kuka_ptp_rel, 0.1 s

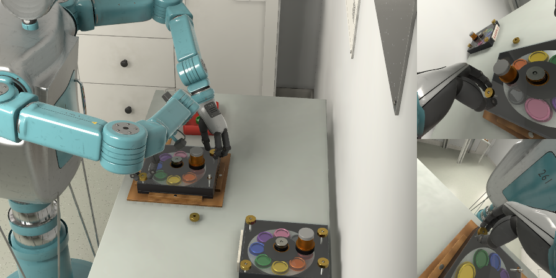R joints 94 19 -101 96 119 -90 -110, 350 -73 60, 0 0 -100, -100 -8 0, 17, tips 15 32 124, 24 63 125, 7 63 126. L joints 98 32 -106 104 61 -44 42, 516 52 59, -1 1 -100, -72 69 2, 28, tips 15 -26 124, 24 -68 125, 7 -68 125. Torso joints 269. Base. Camera 690 -1465 1150, -10 82 -57, 99 12 -1

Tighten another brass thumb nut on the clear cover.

R: PTP_REL {A1 0.23, A2 3.04, A3 -0.49, A4 2.05, A5 0.58, A6 5.50, A7 6.65}
R: GRIP(1.6)
L: PTP_REL {A1 -1.39, A2 -1.49, A3 1.24, A4 1.03, A5 -4.37, A6 -7.34, A7 11.52}
L: GRIP(28.0)
